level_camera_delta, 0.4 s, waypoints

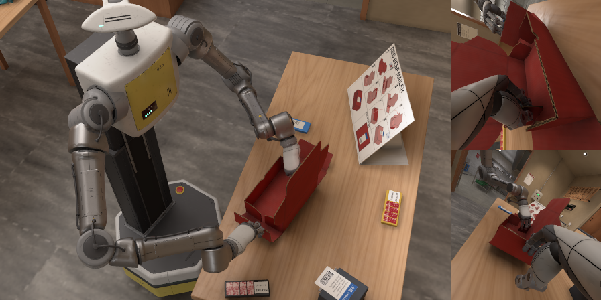R -8 1496 804, 20 94 28, 63 -34 70, 51, tips 13 17 134, 25 84 135, 6 85 135, -12 85 132. L 210 1552 1083, 54 84 -11, 19 1 98, 0, tips 17 -43 134, 27 -55 135, 6 -57 134, -11 -57 130. Base. Camera 1592, -4 78 62, 100 5 0

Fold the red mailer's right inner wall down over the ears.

R514540519516500488501t500500500i500500500m500500500r500500500 L499505500500500501500t503467484i493518490m500505498r499506498
